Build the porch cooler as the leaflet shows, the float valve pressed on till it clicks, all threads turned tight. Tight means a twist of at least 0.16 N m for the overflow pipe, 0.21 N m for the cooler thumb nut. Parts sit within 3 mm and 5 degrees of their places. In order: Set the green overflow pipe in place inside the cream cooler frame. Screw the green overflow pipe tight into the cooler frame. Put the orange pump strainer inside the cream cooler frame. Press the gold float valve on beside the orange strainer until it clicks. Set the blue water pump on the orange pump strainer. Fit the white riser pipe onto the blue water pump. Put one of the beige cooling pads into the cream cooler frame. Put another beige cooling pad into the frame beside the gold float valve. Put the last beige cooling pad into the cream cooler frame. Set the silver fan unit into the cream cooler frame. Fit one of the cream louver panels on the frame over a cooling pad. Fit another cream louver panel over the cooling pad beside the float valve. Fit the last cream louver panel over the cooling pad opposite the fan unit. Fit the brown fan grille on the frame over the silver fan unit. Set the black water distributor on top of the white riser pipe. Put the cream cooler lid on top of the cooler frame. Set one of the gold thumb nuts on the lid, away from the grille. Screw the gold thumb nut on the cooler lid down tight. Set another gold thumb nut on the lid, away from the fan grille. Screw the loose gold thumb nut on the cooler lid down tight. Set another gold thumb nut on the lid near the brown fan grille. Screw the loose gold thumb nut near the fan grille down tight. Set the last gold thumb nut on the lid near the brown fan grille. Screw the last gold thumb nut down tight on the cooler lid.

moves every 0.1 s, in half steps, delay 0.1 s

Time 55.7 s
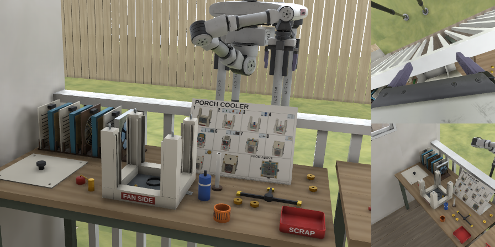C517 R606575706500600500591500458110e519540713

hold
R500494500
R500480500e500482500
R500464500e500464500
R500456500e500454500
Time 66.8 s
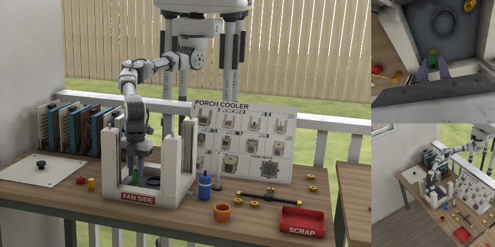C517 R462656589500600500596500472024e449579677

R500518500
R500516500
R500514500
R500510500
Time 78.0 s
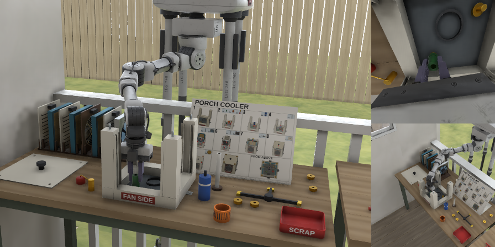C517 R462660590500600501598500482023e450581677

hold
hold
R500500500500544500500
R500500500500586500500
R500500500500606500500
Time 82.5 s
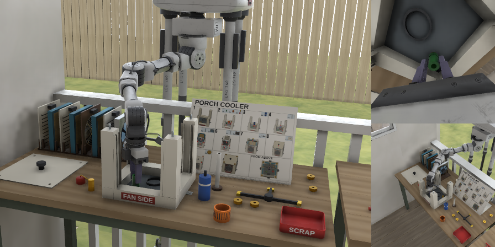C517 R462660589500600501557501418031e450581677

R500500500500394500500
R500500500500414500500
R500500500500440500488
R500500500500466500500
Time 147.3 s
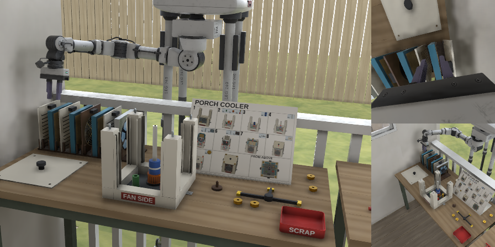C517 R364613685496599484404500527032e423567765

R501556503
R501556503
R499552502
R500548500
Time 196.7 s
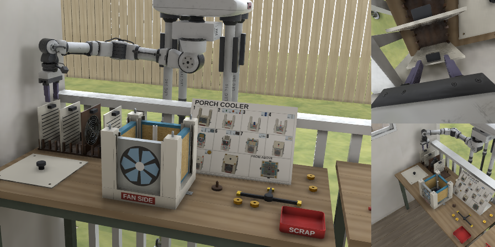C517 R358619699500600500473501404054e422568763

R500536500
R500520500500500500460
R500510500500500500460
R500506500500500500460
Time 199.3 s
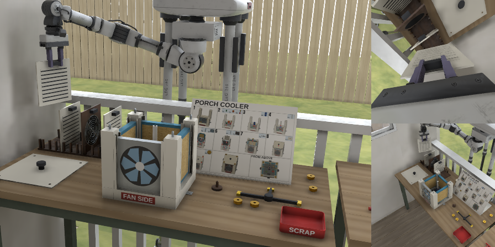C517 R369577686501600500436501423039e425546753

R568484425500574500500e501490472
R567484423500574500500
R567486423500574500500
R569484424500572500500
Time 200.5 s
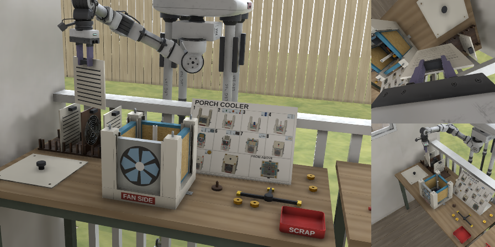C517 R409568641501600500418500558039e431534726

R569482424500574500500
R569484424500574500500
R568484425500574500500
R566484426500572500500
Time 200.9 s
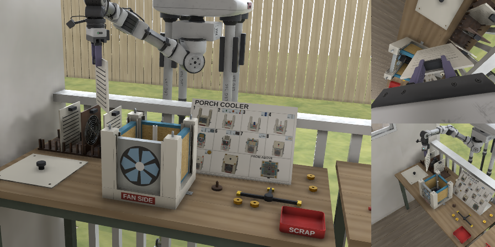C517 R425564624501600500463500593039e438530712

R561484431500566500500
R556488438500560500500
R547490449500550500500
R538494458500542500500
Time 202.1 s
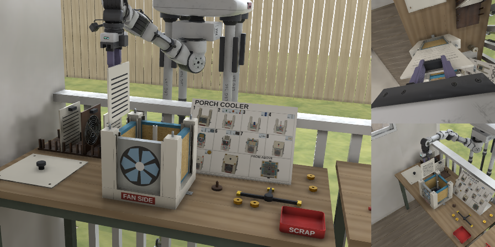C517 R443566605500600500527499596039e450530692

hold
R500502500
R500508500
R499512502
R499512502
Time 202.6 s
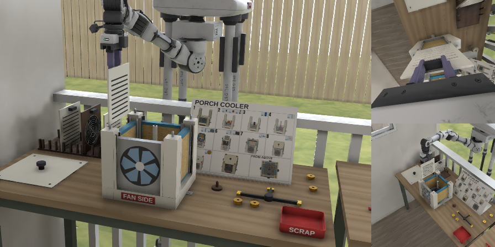C517 R443568605500600501527499596039e450531692

R500510500
R500510500
hold
hold
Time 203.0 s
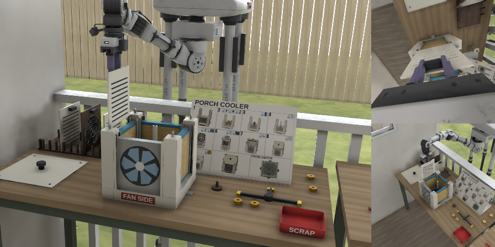C517 R443570605500600501527499596039e449532693

hold
R500512500
R500526500
R500540500
R500550500e480526504
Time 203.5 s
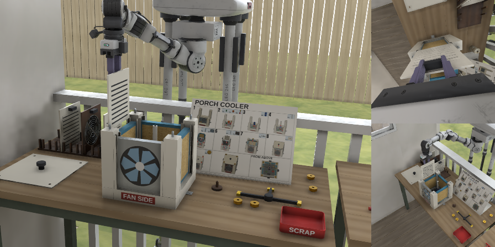C517 R443573605500600500527500596039e448532693

R500568500e472542505
R500586500e469548506
R500598500
R499600502
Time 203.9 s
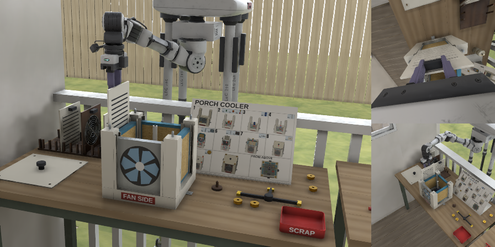C517 R443584605500600501527499596039e443540695

R502598501
R502596501
R500588500
R500574500
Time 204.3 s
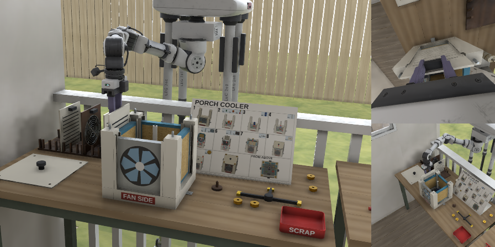C517 R443607605500600501527499596039e438548695

R500550500
R502528501
hold
R499502502
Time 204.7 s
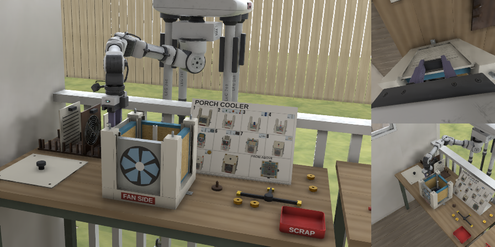C517 R443619605500600501527499596039e437553695

hold
hold
R500502500500500500510
R500500500500500500508
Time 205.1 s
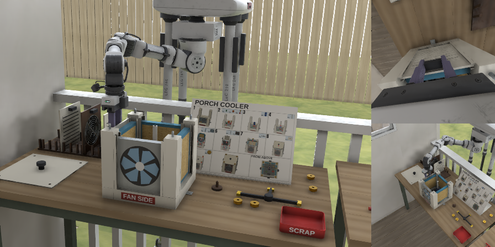C517 R443619605500600501527499596039e437554695

hold
hold
hold
hold
hold
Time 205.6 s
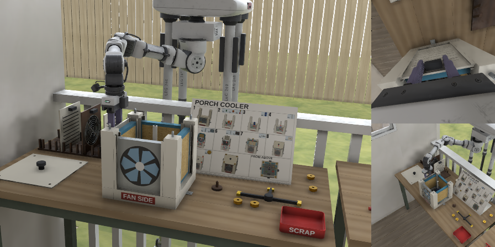C517 R443619605500600501527499596047e437554695

hold
R500472500
R496444505
R483424523
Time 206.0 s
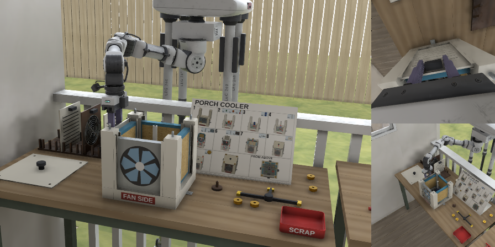C517 R443618605500600501527499596047e437553695

R467426549500500500507
R445450578
R431478601
R424496611
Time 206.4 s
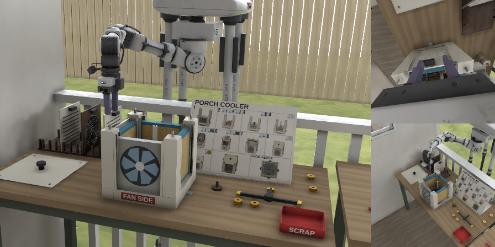C517 R436604614500600500527500596047e434545705

R424498611e465496607
R424498611e465520607
R423500613502500501500e472524606
R423500613
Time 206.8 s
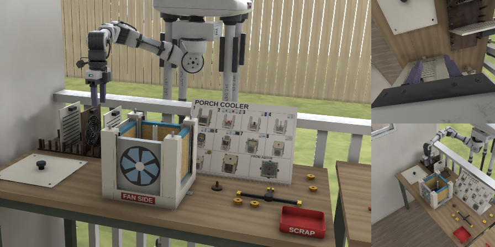C517 R423603633500600500527500596054e426545727

R424498611
R424498611
R422500612500500500500
R422500612
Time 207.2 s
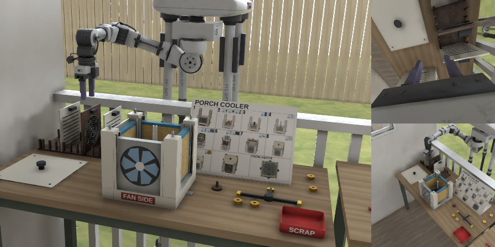C517 R405603659500600501527499596054e424546748

R425500609
R430498602
R437502592
R451512570
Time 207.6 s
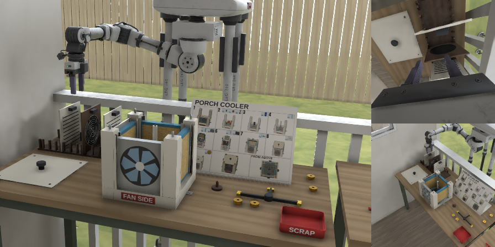C517 R389603681500600500527500596054e426548764

R469524545
R484524521
R495520506
R500512500
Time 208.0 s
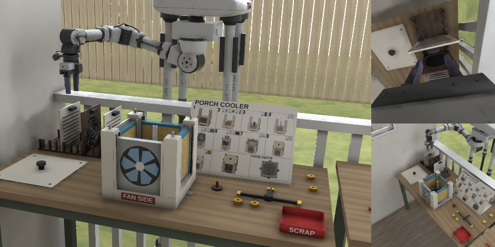C517 R382606692500600500527500596054e428550771

R500508500
hold
hold
hold
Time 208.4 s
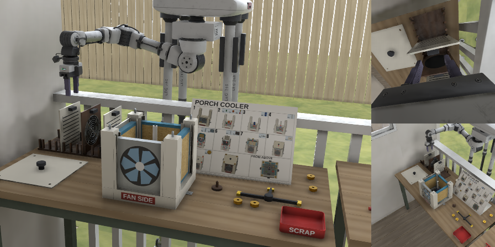C517 R382608692500600500527499596054e427551771

R501522498
R501546498
R501560498
R501560498
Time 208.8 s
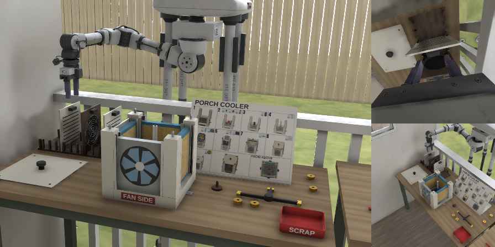C517 R382612692500600501527499596054e427553771

R500556500
R500550500
R500536500
R500522500500500500460
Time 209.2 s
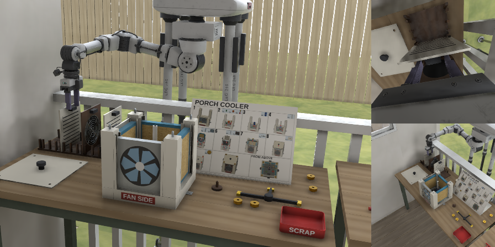C517 R382624692500600501527499596054e426558771

R500510500500500500460
R500504500500500500460
R500502500500500500460
R500502500500500500460
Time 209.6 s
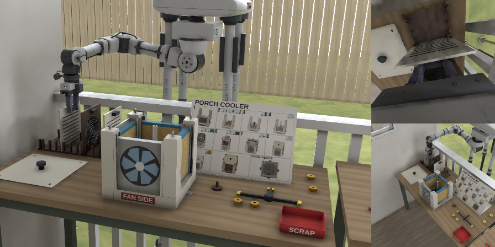C517 R382627692500600501527499596043e425560771

hold
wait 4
R500474500
R500442500
R500402500e508458497
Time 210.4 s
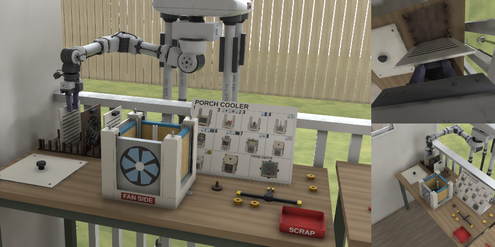C517 R382624692500600501527499596039e426559771

R500378500e511450496
R501366498
R507366494
R522372481
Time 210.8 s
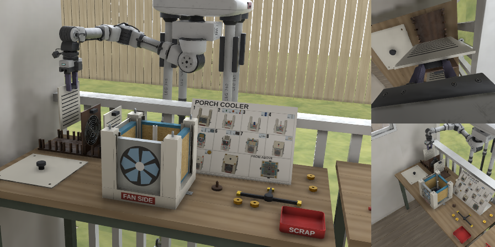C517 R382600692500600501527499596039e428549770

R542382466e509458471
R565408443e500478465
R582434429e496486459
R595456420e494488454
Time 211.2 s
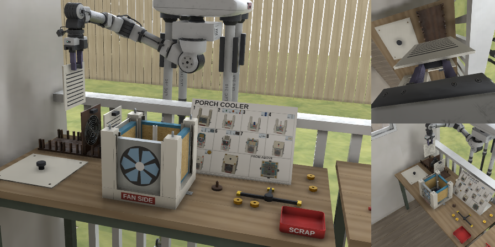C517 R392578683500600500527500596039e429540765

R601468416e491496446
R601474416e492496439
R600476413e497490433
R599474415e500486426
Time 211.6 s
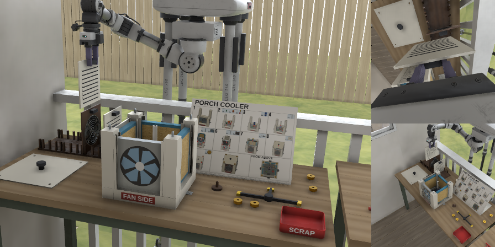C517 R412571666500600501527499596039e428538754

R601474416e504488418
R601474416e507492416
R602476414e516486411
R600474413e524478408
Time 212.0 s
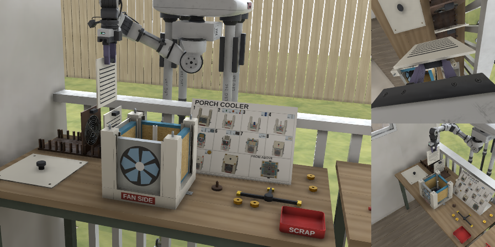C517 R433566649500600501527499596039e429536737

R599474415e533474407
R601474416e540476406
R601476416
R601474416
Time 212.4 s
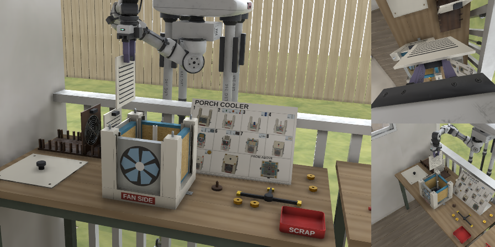C517 R454561632500600501527499596039e435531718

R599474415
R601474416
R602474414
R602474414
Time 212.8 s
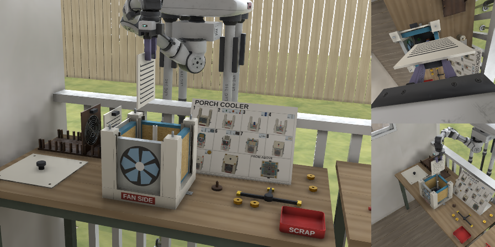C517 R475556614500600501527499596039e448527698

R599476415
R599476415
R598484417
R588510425
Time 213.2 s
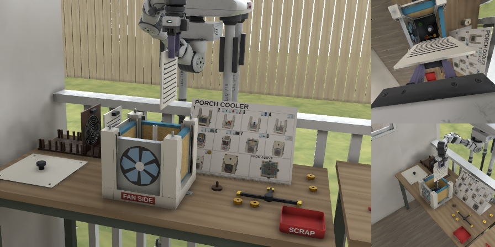C517 R496551597500600501527499596039e468527679

R571542440
R541564462
R517570481
R502552495
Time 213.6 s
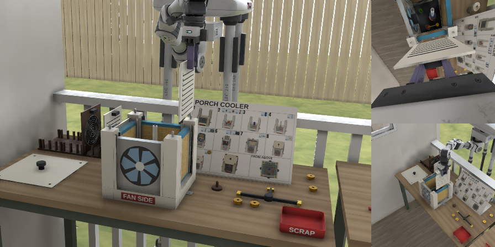C517 R508558587500600501527499596039e485532668

R500528500
R502512501
R499506502
hold
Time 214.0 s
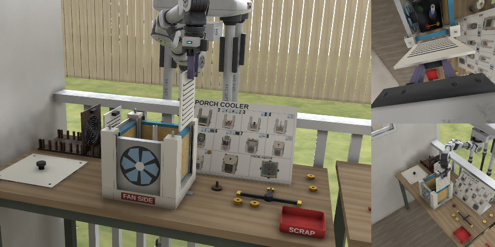C517 R509566586500600500527500596039e481535668

hold
R500498500
hold
R500500500
R500504500
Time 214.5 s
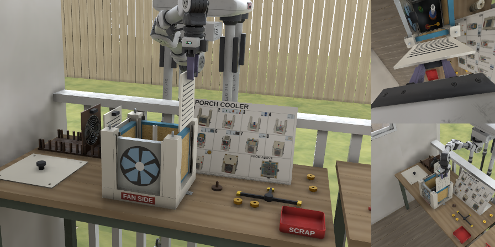C517 R509566586500600501527500596039e481535668

R500508500
R500510500
R500512500
R500512500
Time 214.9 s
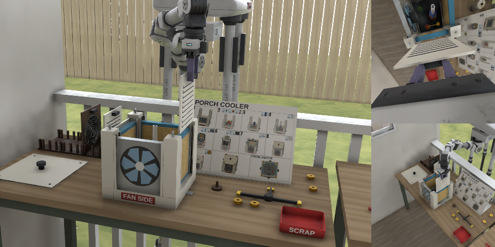C517 R509568586500600501527499596039e480536668

R502510501
R502506501
hold
hold
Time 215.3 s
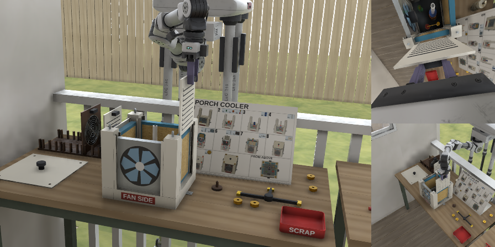C517 R509570586500600501527500596039e479536668

hold
R500510500
R500524500
R499540502
R499550502
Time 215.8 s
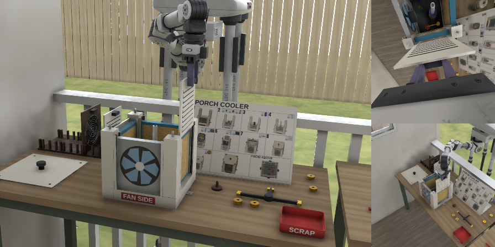C517 R509573586500600501527500596039e478537668

R497570501
R500588500
R500598500
R500598500
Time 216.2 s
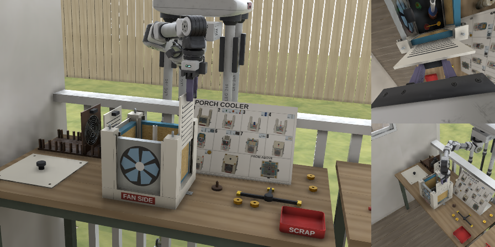C517 R509587586500600500527500596039e473543668

R500598500e478548495
R500596500e481552494
R500588500e485548493
R499574502e491532496
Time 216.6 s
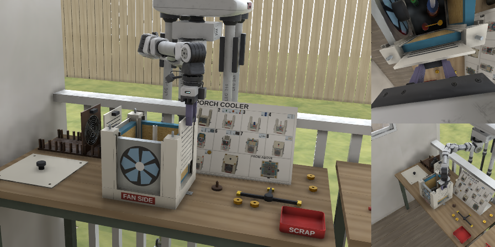C517 R509605586500600500527500596039e468552667

R499550502e495522498
R500526500
R500510500
R500502500
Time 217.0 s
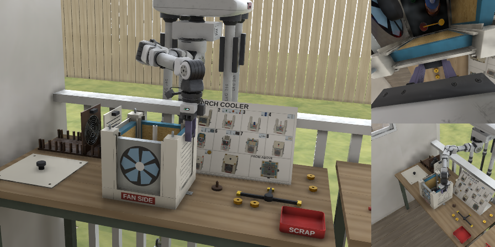C517 R509619586500600501527499596039e466558666

hold
hold
R500502500500500500510
R500500500500500500508
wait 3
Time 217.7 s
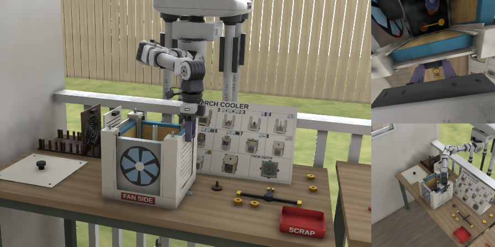C517 R509619586499600501527500596045e467558666

hold
hold
hold
hold
